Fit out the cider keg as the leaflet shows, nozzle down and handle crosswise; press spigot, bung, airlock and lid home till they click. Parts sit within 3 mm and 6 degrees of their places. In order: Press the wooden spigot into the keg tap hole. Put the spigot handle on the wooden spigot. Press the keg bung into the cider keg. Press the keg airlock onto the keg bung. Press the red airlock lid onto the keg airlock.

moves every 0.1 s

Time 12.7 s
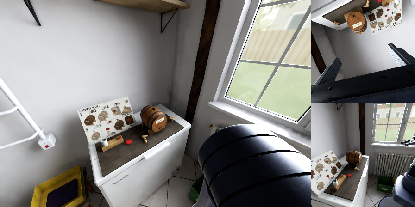C530 R569587312445533577417491445110e525532263 E488530

hold
B504498503
B513494510
B525488518
B537482527
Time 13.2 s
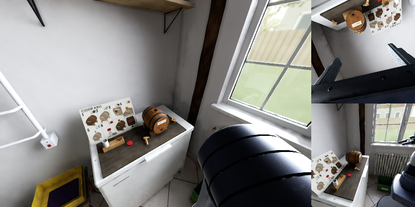C530 R569587313445533577417491445110e524532262 E488530

B546479534
B552476538
B555475540
B553476539
B550477537
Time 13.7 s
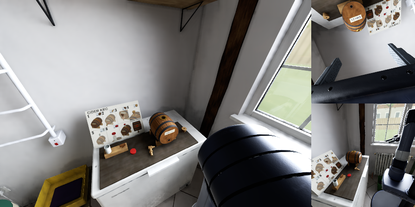C530 R569587312445533577417491445110e524532260 E488530

B543480532
B533485524
B521490516
hold
hold
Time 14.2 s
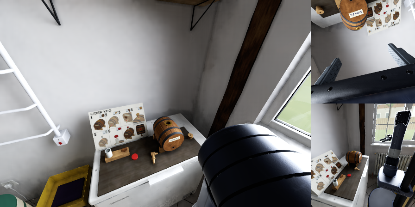C530 R569587312445533577417491445110e524532263 E488530

hold
hold
hold
E501507
E504525
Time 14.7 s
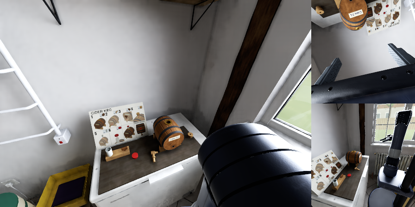C531 R569586312446533577417491445110e525531263 E489531

E508543
E509548
E506534
hold
hold
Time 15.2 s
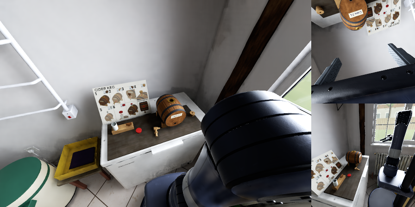C542 R572582312448533579415491448110e526527264 E490542

hold
hold
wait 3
R500503500e500503500
R500508500e500509500
R500514500e500515500
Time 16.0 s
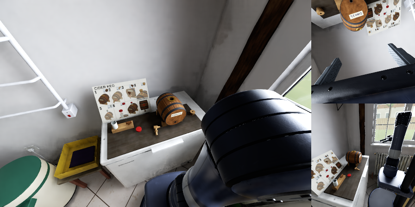C542 R572582312448533579415491448110e526526264 E490542

R500518501e500519500
R500523501e501521500
R500527500e503521500
R500525500e502520500
R500521500e501520500
